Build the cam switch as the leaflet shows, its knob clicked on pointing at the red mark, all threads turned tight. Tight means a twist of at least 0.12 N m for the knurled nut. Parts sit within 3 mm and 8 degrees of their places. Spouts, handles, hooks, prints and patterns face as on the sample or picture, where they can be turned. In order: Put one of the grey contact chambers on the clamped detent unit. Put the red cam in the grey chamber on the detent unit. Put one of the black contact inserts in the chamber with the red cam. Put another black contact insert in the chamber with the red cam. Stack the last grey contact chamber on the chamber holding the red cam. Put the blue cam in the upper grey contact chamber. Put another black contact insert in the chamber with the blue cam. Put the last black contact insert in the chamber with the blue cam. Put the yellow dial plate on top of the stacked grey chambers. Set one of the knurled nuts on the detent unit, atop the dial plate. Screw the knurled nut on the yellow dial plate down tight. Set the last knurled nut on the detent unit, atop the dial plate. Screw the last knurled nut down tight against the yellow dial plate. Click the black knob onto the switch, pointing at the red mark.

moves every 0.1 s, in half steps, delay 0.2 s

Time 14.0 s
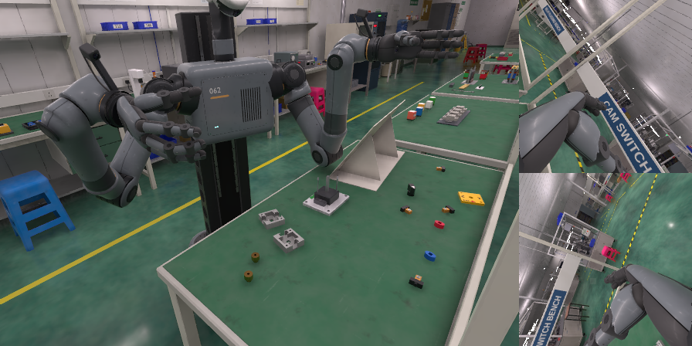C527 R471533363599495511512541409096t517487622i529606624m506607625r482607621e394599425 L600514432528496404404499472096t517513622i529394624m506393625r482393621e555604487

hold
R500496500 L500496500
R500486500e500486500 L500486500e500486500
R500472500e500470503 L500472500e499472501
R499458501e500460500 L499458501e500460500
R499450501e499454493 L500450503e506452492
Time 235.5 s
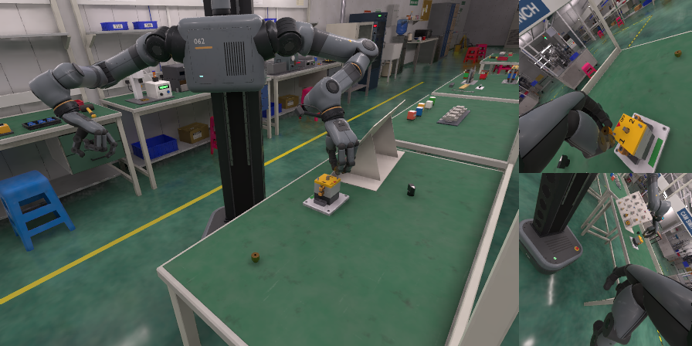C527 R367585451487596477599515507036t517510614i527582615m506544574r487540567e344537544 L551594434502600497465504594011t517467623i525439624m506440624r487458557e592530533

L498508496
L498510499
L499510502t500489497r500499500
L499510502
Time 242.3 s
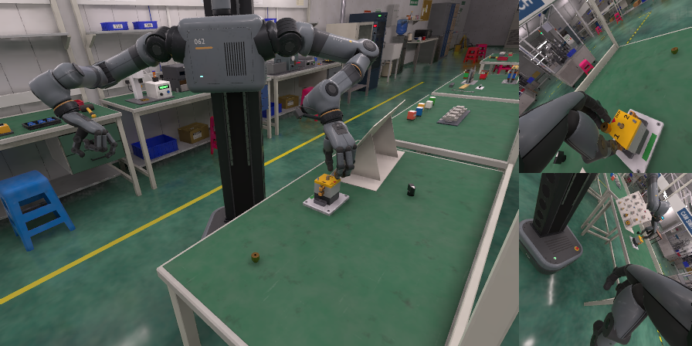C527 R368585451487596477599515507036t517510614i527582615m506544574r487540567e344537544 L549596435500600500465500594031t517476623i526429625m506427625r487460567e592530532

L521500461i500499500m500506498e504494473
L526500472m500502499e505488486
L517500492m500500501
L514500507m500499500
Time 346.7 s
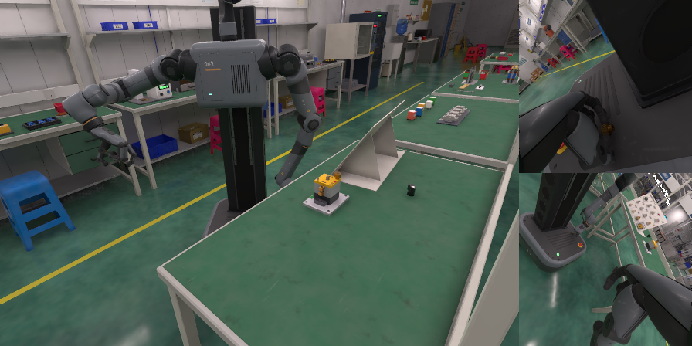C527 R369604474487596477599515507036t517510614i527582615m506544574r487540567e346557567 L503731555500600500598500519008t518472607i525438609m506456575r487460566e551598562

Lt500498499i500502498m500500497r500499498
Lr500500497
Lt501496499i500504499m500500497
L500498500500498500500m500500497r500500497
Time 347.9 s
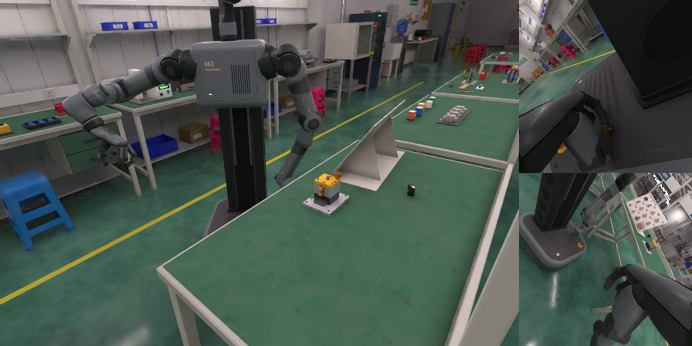C527 R369604474487596477599515507036t517510614i527582615m506544574r487540567e346557567 L503730555500600500598500520006t517471607i525441609m506456567r487459559e551598562

L500490500
L500492500
hold
L500498500
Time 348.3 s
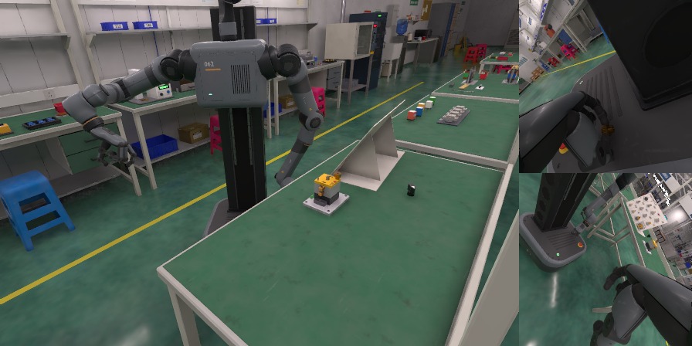C527 R369604474487596477599515507036t517510614i527582615m506544574r487540567e346557567 L503729555500600500598500520006t517471607i525441609m506456566r487458558e553596563

hold
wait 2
L500494500
L499488497
L499480494
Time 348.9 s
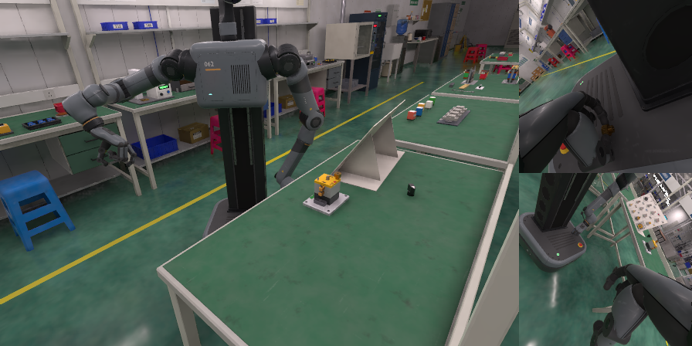C527 R369604474487596477599515507036t517510614i527582615m506544574r487540567e346557567 L503728555500600500598500520006t517471608i525441609m506456566r487458558e553596564

L497470493
L497458491500498500500
L494448484
L489440473500496500500
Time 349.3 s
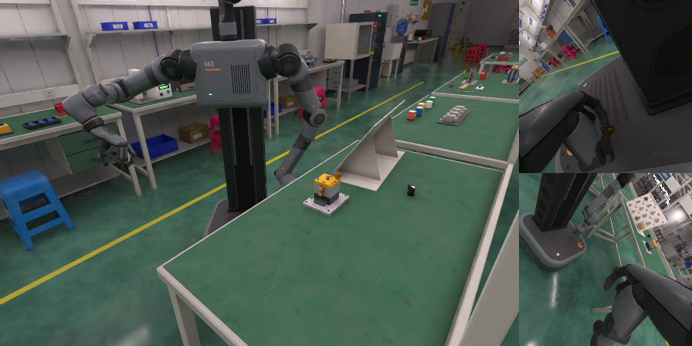C527 R369604474487596477599515507036t517510614i527582615m506544574r487540567e346557567 L502723554500600500598500520006t517471608i525441609m506456566r487458558e557593566

L483434462500494500500
L478436454500492500500
L474442449500492500500
L471448444500490500500
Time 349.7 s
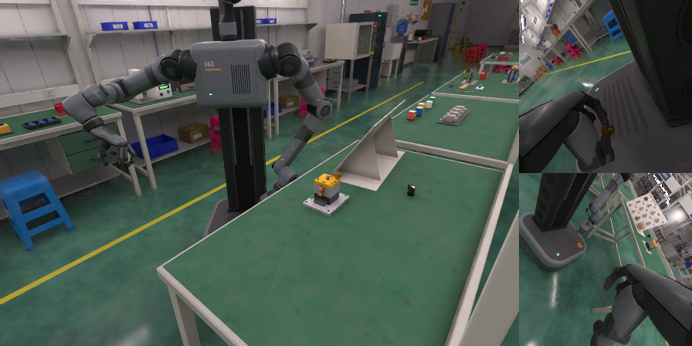C527 R369604474487596477599515507036t517510614i527582615m506544574r487540567e346557567 L499709547500600500597500524006t517471608i525441609m506456566r487458558e563587573

L468452440500490500500e487498520
L466454440500490500500
L466454440500490500500
L467456439500490500500
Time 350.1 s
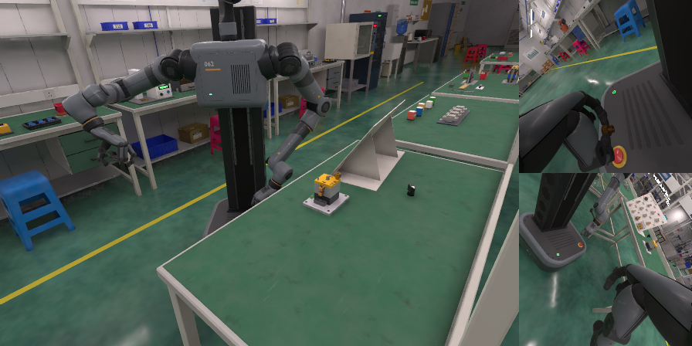C527 R369604474487596477599515507036t517510614i527582615m506544574r487540567e346557567 L494699536500600500595500530006t517471608i525441609m506456566r487458558e563584577

L467458439500490500500t502496499i500504499
L465458438500490500500
L465456438500490500500
L465456438498490499500
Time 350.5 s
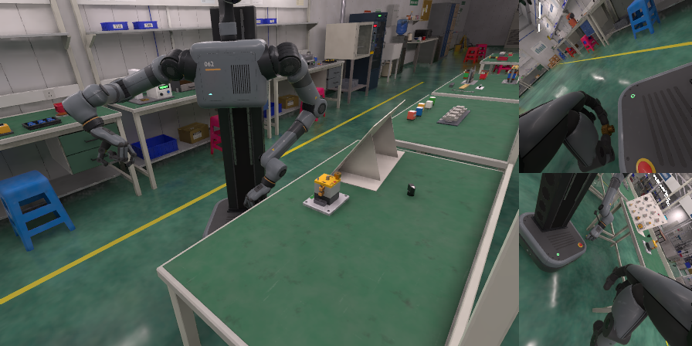C527 R369604474487596477599515507036t517510614i527582615m506544574r487540567e346557567 L485688521500600501592500538006t517471608i525441609m506456566r487458558e559586579

L465456438500490500500
L467456439500490500500
L467456439499490502500
L468456437499490502500
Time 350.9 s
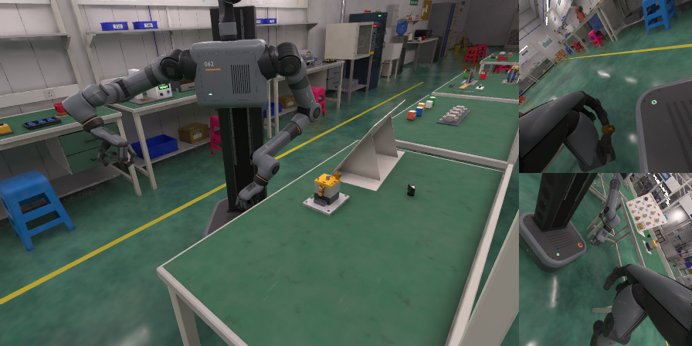C527 R369604474487596477599515507036t517510614i527582615m506544574r487540567e346557567 L478678507500600501589500545006t518471608i525441610m506456566r487458558e552591577

L469454438500490500500e460522480
L474450439498490499500
L477448441500492500500
L483446440500492500500
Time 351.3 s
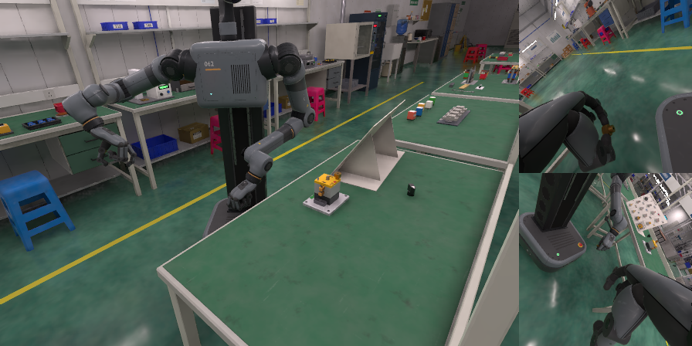C527 R369604474487596477599515507036t517510614i527582615m506544574r487540567e346557567 L471668494500600500585500552006t518471608i525441610m506456566r487458558e545596573

L487444441500494500500
L490442443500494500500
L495442443500494500500
L498440443500494500500
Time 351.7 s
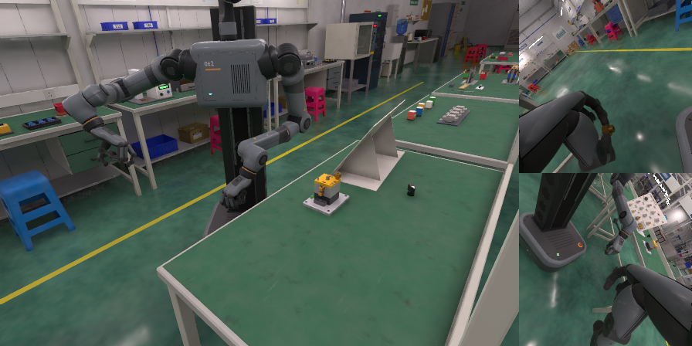C527 R369604474487596477599515507036t517510614i527582615m506544574r487540567e346557567 L467657482500600500583500556006t518471608i525441610m506456566r487458558e539600566

L501438445500496500500
L504436447500496500500e506510441
L508436450500496500500e514506437
L510436449500496500500
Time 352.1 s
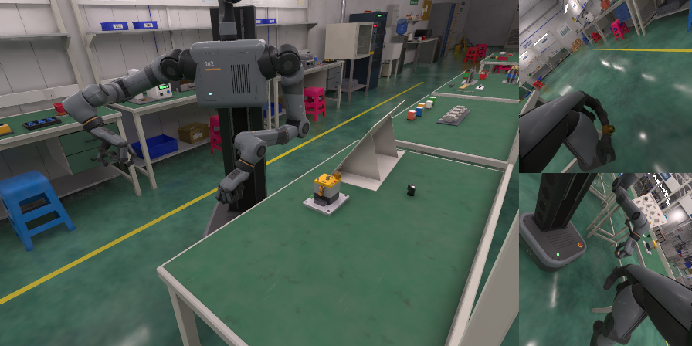C527 R369604474487596477599515507036t517510614i527582615m506544574r487540567e346557567 L467642468500600500580500560006t518471608i525441610m506456566r487458558e536603556

L513436449500496500500
L512436450
L514436451500498500500
L518436452500496500500
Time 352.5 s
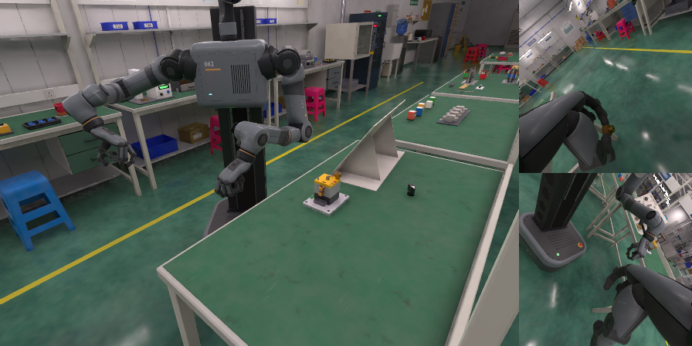C527 R369604474487596477599515507036t517510614i527582615m506544574r487540567e346557567 L469630459500600500578500562006t518471608i525441610m506456566r487458558e537604543

L521434454
L526434458
L531436461500498500500
L531444468
